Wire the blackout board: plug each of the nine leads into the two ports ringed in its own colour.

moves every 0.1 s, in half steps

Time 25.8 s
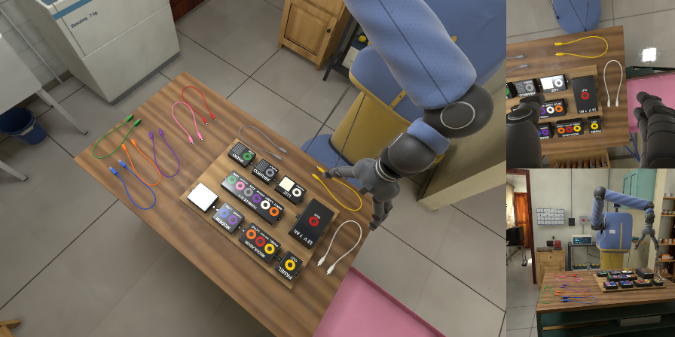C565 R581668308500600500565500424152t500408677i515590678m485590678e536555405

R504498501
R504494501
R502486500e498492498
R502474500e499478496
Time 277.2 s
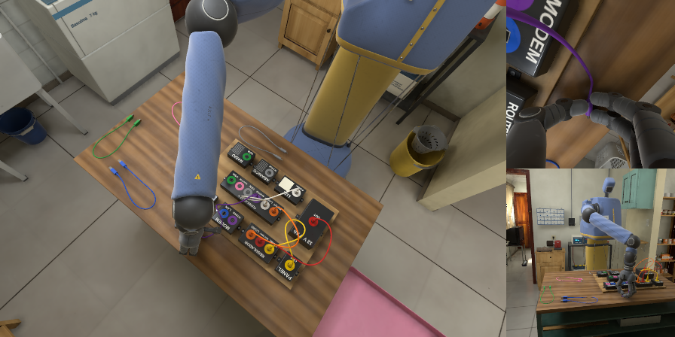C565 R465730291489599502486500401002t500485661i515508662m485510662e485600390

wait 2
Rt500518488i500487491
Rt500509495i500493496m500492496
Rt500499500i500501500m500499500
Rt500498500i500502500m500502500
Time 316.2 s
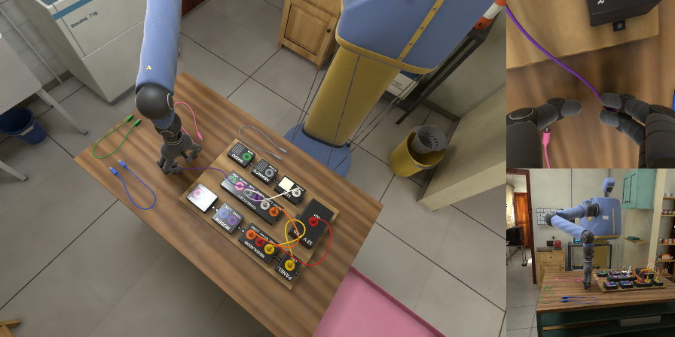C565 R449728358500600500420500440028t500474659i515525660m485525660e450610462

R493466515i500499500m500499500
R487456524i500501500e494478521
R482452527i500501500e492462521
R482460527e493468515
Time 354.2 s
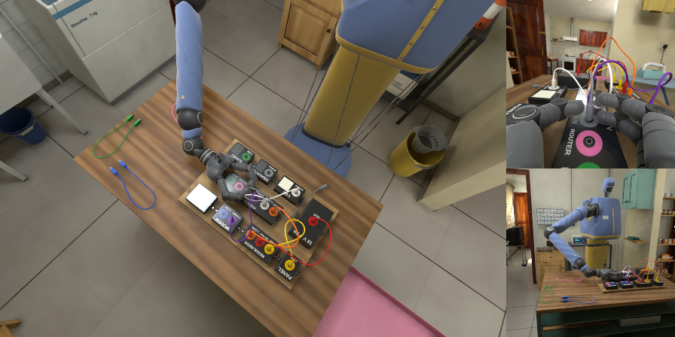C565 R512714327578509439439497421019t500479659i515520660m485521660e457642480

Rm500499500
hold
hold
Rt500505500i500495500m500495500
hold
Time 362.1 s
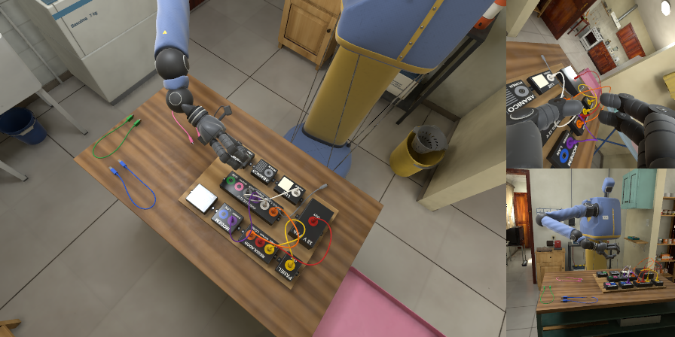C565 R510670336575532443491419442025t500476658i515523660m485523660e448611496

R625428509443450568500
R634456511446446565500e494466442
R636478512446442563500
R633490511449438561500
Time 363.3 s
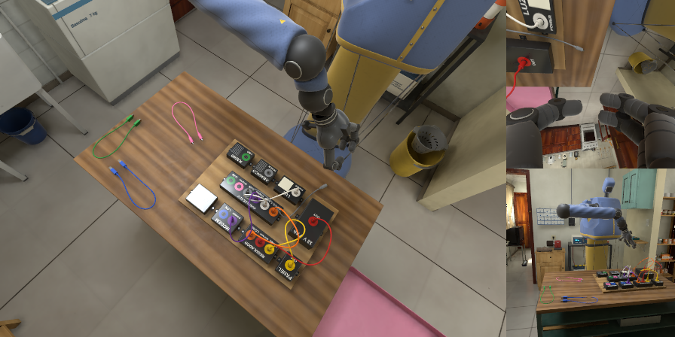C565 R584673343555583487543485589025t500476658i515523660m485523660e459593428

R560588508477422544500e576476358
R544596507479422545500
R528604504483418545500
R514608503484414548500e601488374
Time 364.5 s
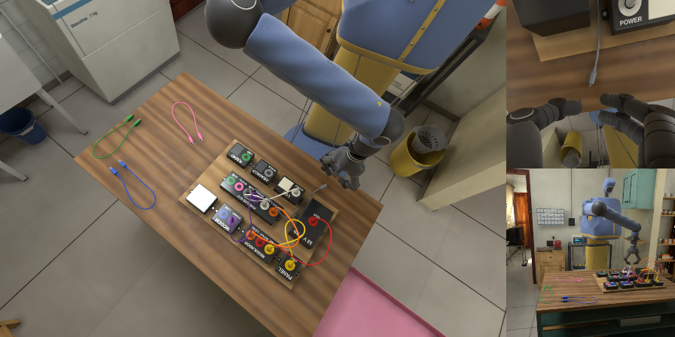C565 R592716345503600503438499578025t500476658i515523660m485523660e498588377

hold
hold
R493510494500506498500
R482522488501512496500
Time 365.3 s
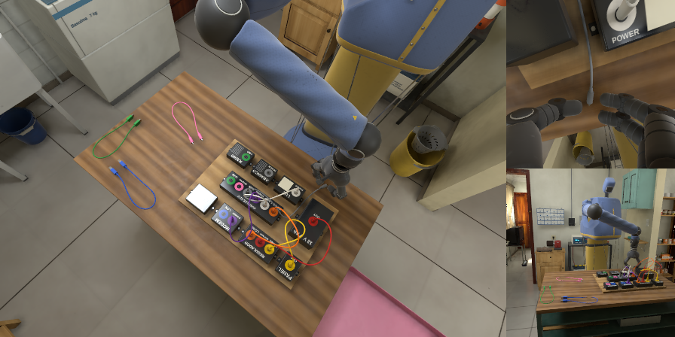C565 R584724339509599505450500587025t500476658i515523660m485523660e491595383

R489526492
R500520498
R504516501
R504512501e502506498
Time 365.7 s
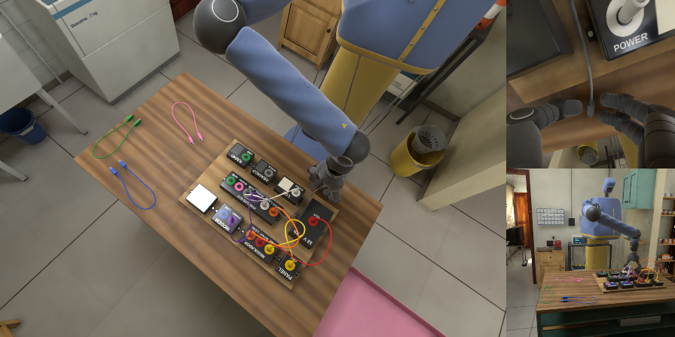C565 R583729338511599505453500588025t500476658i515523660m485523660e490599385

R502510502
R502506500
hold
Ri500500501
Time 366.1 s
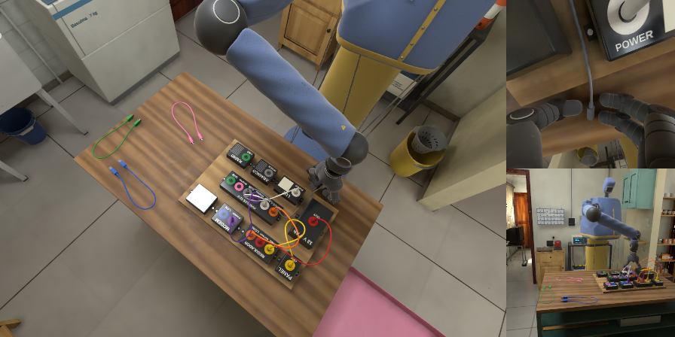C565 R583731338510599505453500588024t500476658i515523659m485523660e490599384

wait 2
Rt500505500i500496501m500495500
hold
Ri500496501m500495500
Rt500503500i500496501m500495500
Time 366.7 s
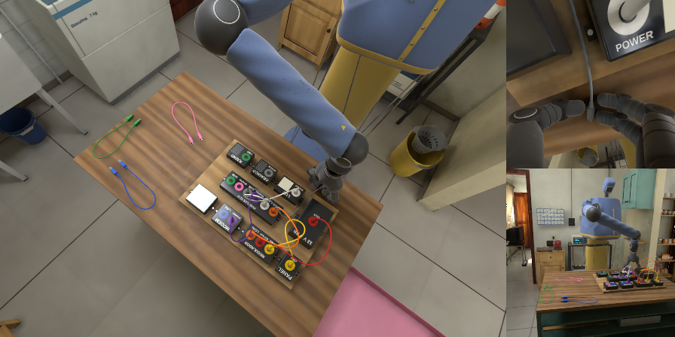C565 R583731338510599505453500588016t500480658i515519659m485519660e490599384

Rt500503500i500496501m500495500
Rt500503500i500496501m500495500
Rt500503500i500496501m500495500
Rt500499500i500496501m500499500
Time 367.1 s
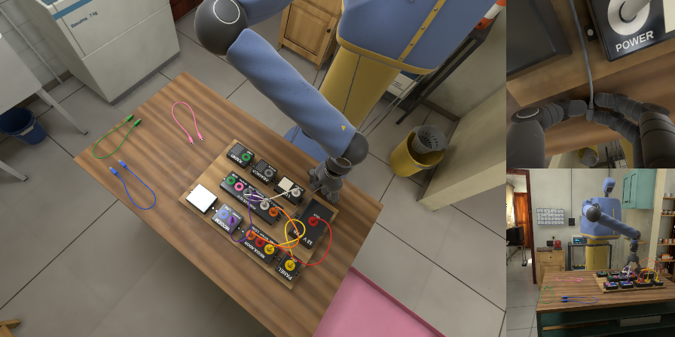C565 R583731338510599505453501588008t500483659i515514659m485514660e490599384

R502502502i500496501
Ri500496501
Ri500496501m500501500
Ri500496501
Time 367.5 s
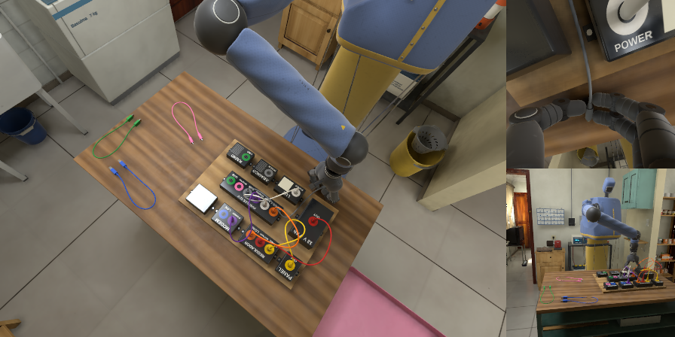C565 R582731338510599505453501588008t500482659i515510659m485514660e490599384

Ri500496501
Rt500505498i500499500m500496498
Rt500512494i500494497m500490495
Rt500518489i500489493m500485492
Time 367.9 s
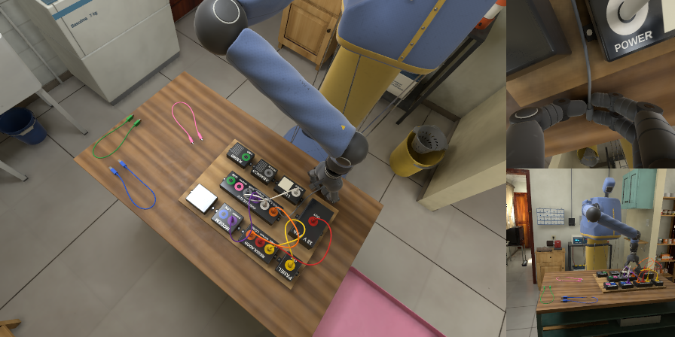C565 R582731338510599505453501588006t500482658i515508659m485514660e490599384

Rt500519489i500487493m500485492
Rm500485492
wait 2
R502498500i500486493
hold
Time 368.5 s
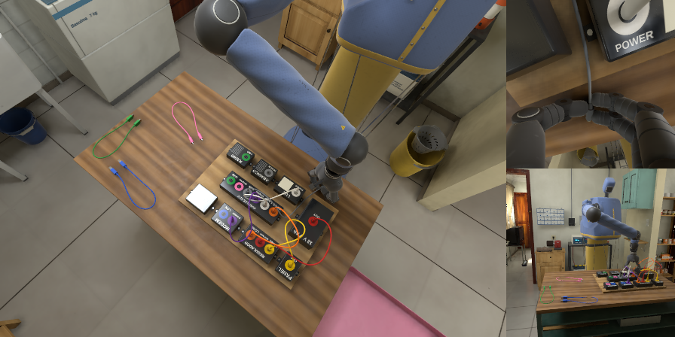C565 R583731338510599505453501588003t500485658i515509658m485512660e490599384

hold
hold
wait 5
Rt500510494i500494496m500492495
R504502501t500498500i500507500m500504499
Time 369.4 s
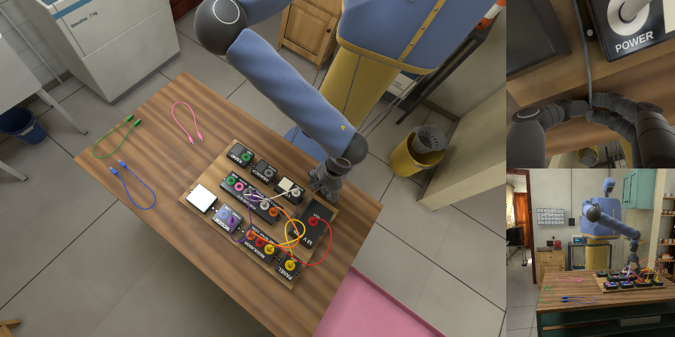C565 R582731338510599505453501588003t500485658i515509659m485513660e490599384

Rt500490501i500515501m500511500
Rt500489501i500516502m500512500
Rt500489502i500515503m500510501
Rt500492502i500512503m500504501
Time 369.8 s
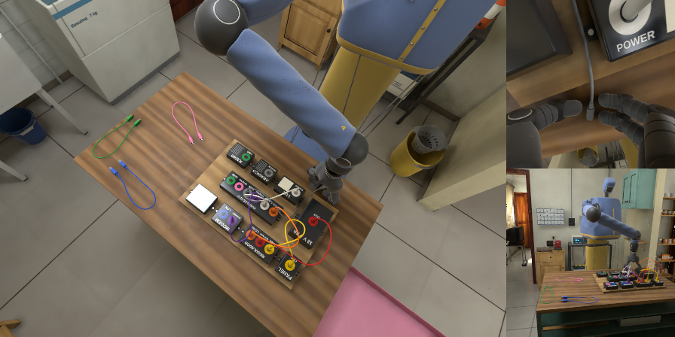C565 R583731338510599505453501588024t500476658i515521658m485524660e490599384

Rt500494501i500510503
hold
Rt500498501i500507503
Ri500506504
R502500502t500506499i500501502m500497499
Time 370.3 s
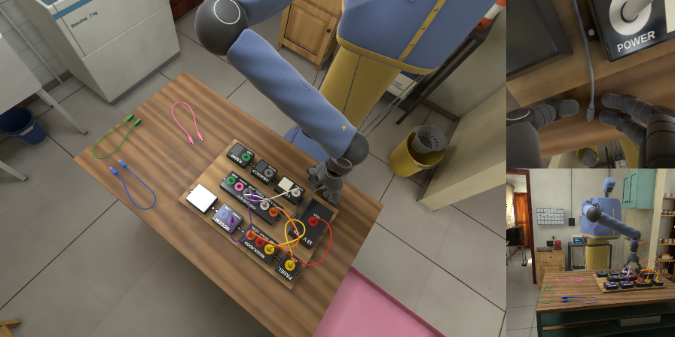C565 R583731338510599505453501588032t500471659i515526658m485525660e490599384

Rt500511496i500495499m500493497
Rt500516493i500490497m500489495
R502498502t500514493i500490496m500490495
R504490503t500494503i500502502m500505502
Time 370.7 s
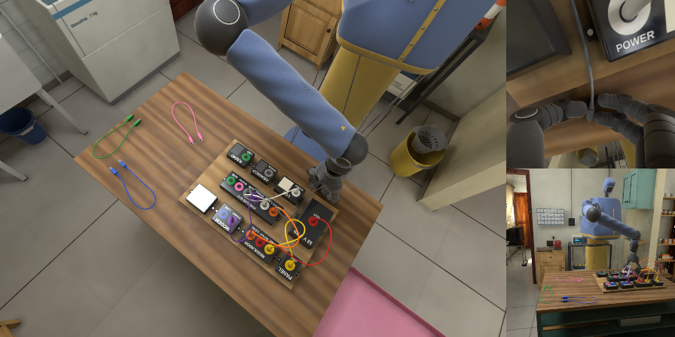C565 R583731338510599505453500588009t500485653i515518656m485515656e490599384

R507482504t500488506i500506504m500509504
R515472507t500487506m500510504
R524462511t500495502m500504502
R530456514
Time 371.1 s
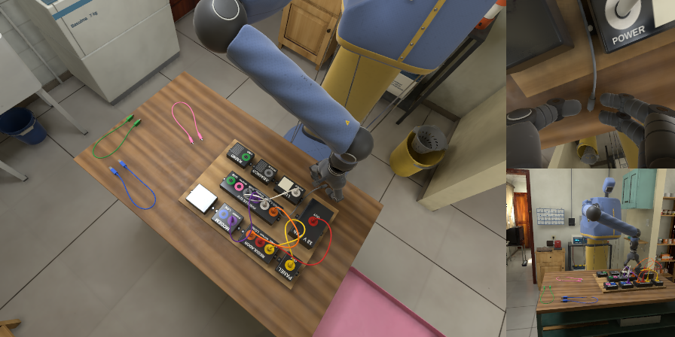C565 R585726339511599505453501588028t500474659i515524660m485524660e490597384

R533458517t500501500
R527468516
R520478510
R511488504
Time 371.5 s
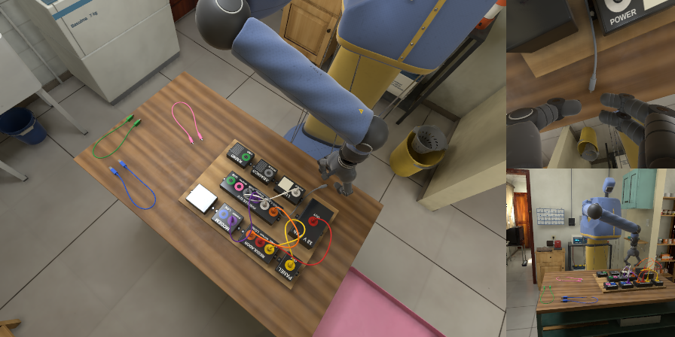C565 R590719342510599505453501588027t500474659i515524660m485524661e492593382

hold
hold
R496506499500502502500i500499500m500499500
R489514496499506506500t500504499i500497499m500497499
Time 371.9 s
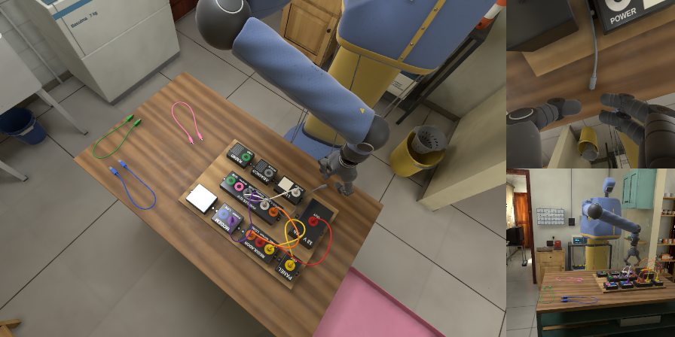C565 R590719342510599505453500588027t500474659i515524660m485524660e492593382

R478518489496510509500t500501500i500499500m500499500
R472518486495512513500t500504498i500497499m500496498
R476518489496510511500t500499500i500501500m500499500
R483518492496506507500m500500501
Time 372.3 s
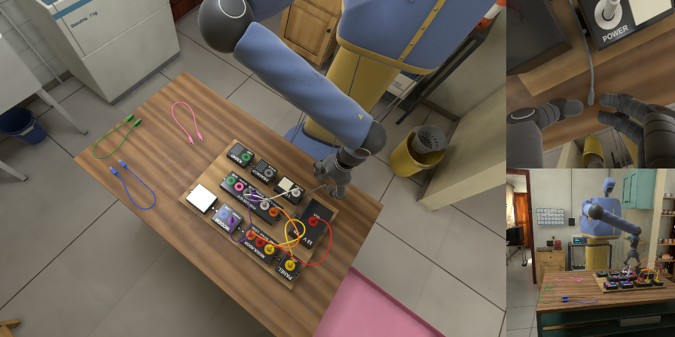C565 R584724339503600502460500592021t500477658i515521660m485521659e493595381

R490520498m500501501
R498520500m500501500e505508497
R502518500500500502500e505510497
R504512501e502510498
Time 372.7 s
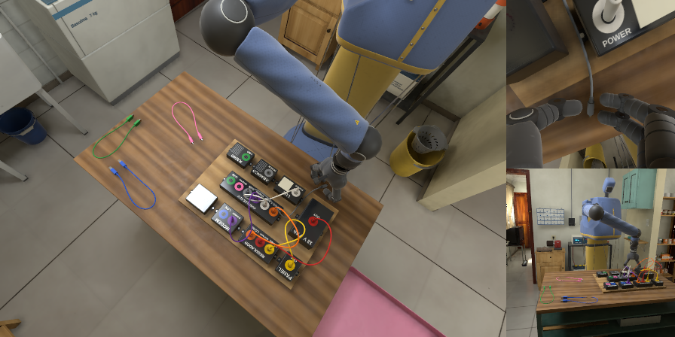C565 R583728339502600501461500592024t500476658i515523660m485522660e494596380

R504508503
R502504502
hold
hold
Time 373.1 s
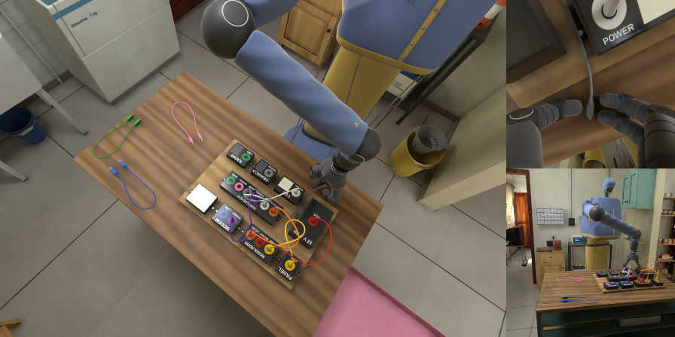C565 R583730339501600501461499592024t500476658i515523660m485522660e494597380

hold
Rt500505500i500495500m500495500
hold
Rt500505500m500495500
Rt500503500i500495500m500495500
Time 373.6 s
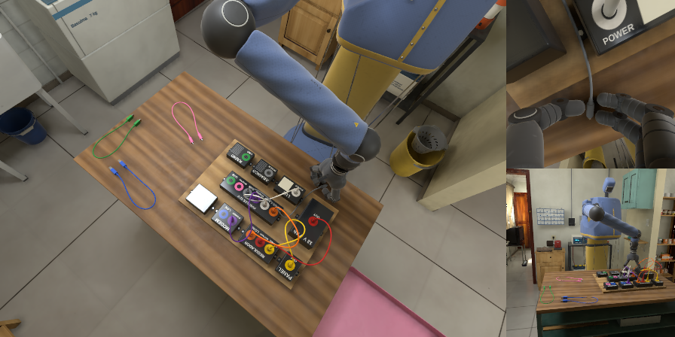C565 R583730339501600501461499592015t500480658i515519660m485518660e494597380

Rt500503500i500495500m500495500
Rt500503500m500495500
Rt500503500i500495500m500495500
Rt500504500i500495500m500495500
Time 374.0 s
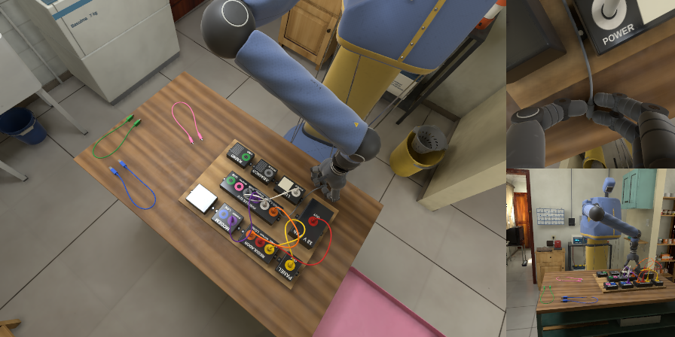C565 R583730339501600501461499592007t500483659i515514660m485513660e494597380

Rt500499500m500501500
Rt500500499i500499500m500499500
Rt500504497i500497498m500496498
hold
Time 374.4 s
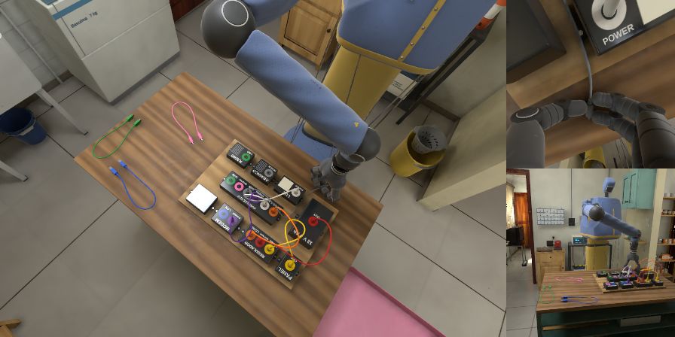C565 R583730339501600501461500592006t500483659i515511660m485512660e494597380

Rt500505498m500495498
Rt500505498i500497498
hold
Rt500506497i500496498m500495497
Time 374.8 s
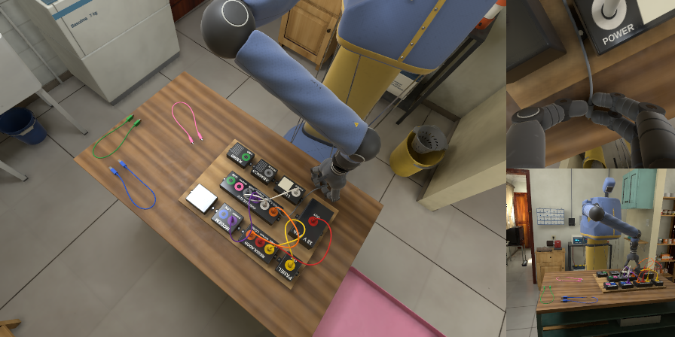C565 R583730339501600501461499592004t500485658i515511660m485511660e494597380

Ri500495498m500494497
hold
hold
Rt500507496i500494497m500493496
hold
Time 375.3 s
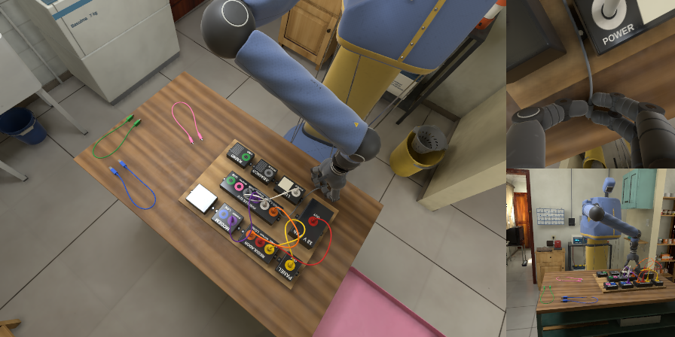C565 R583730339501600501461499592004t500485658i515511660m485511660e494597380

Rt500508496m500492496
Rt500509496i500493497
hold
Rt500510495i500492496m500491495
hold
Rt500511494i500491495m500489495
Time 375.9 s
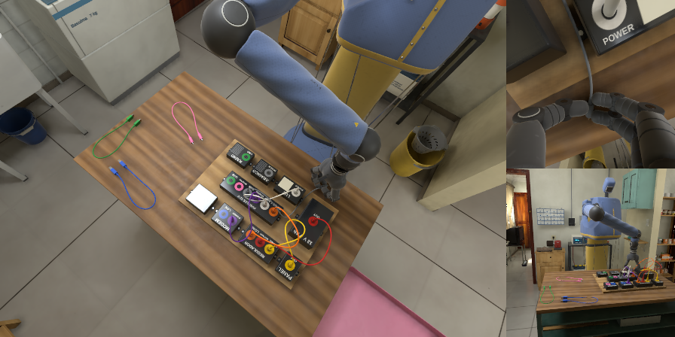C565 R583730339501600501461499592003t500485658i515511660m485511661e494597380

R502492500
R502482500
R502462500498502500500t500513492i500490494m500488493
R504440503496502497500
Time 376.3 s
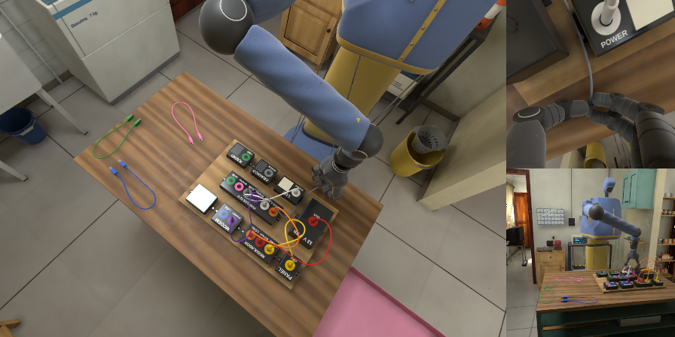C565 R583724339501600500462501592003t500486659i515511660m485511661e494595381

R502420502495512493500
R499408504497528483500t500514492i500489494m500487493e444464552
R493410505499548475500e425478577
R487420505502564468500t500515491i500488493m500486492
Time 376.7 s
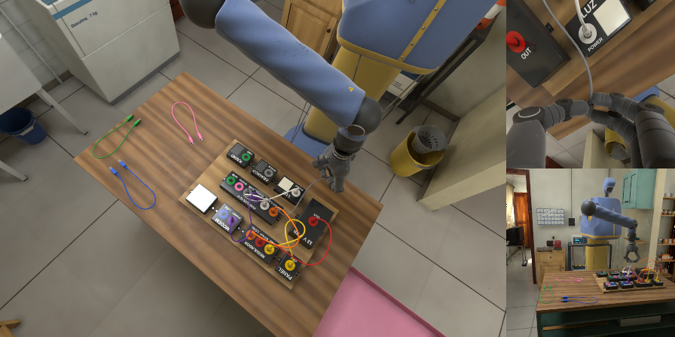C565 R582706340514599496487506599003t500486659i515510660m485511661e483588391

R478440508508574463500
R469458510513582458500e409542628
R465476511519586455500t500516490i500487492m500485491e415550636
R458488514526586454500e425558640
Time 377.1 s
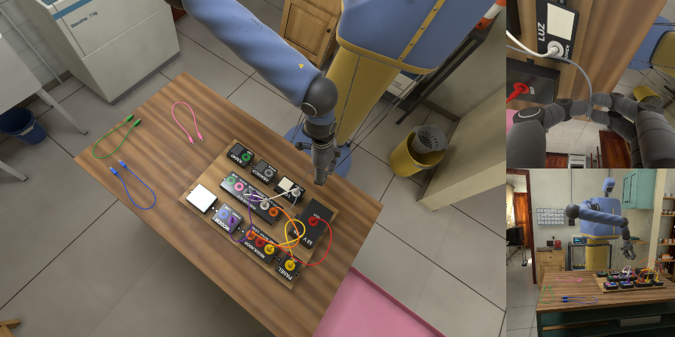C565 R576698341538592490545491589002t500486659i515510660m485511661e465594416

R454496515530584455500t500517489i500486492m500484490e438560636
R450500516532584453500e445558642
R449500518534582452500e456554638
R449500518536578452500t500518488i500485491m500483490e465548634
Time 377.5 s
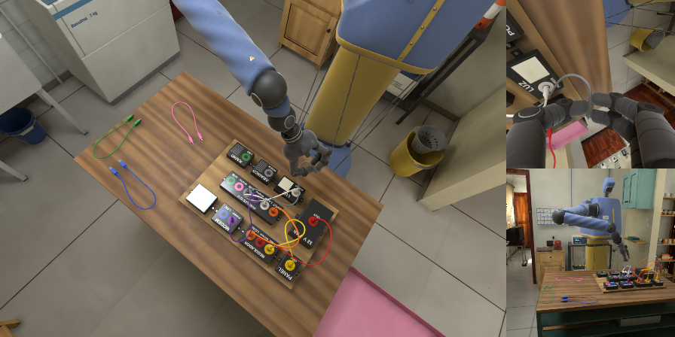C565 R565697344559579481577453542002t500486659i515510660m485511661e454605443

R447500518539578451500e473544631
R447500518541574449500e481540625
R445500519543572448500e486530620
R443500519546568446500
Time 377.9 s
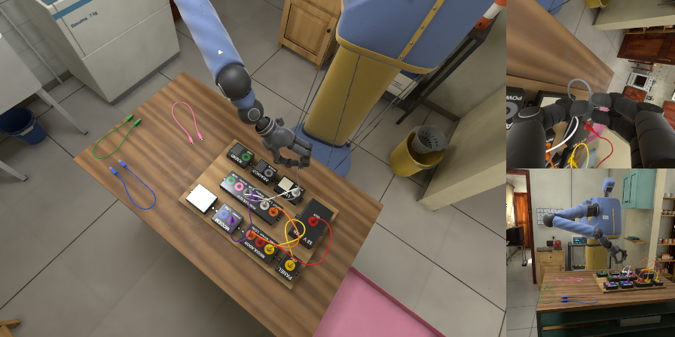C565 R554697348571563468560422482002t500486659i515510660m485511661e449612469

R443500519548564444500
R441500521548560443500
R439500520549558441500
R439500520551556439500
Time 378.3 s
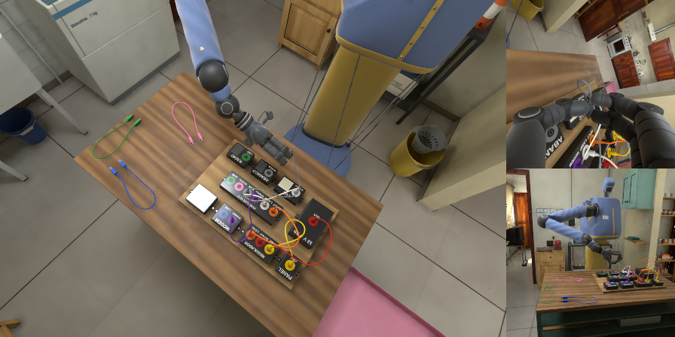C565 R540697351577545455508424436002t500486659i515510660m485511661e449616490

R438500522552550437500e504504570
R436500522552546435500t500519487i500485491m500482489
R439500520550540437500
R445506517547534438500
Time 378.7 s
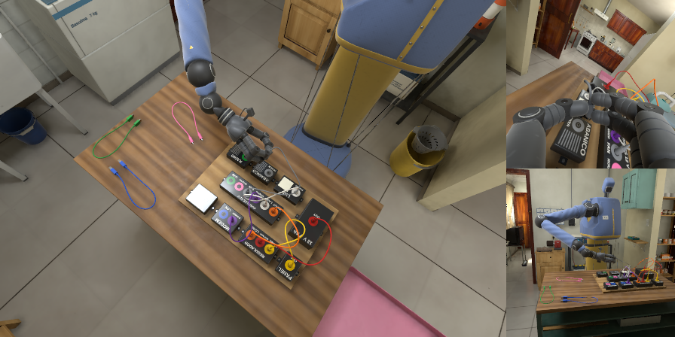C565 R527697355578529444456461419002t500486659i515510660m485511661e450617503

R459518512545528442500
R484532501536520452500
R509544487525514466500
R528544475512506482500
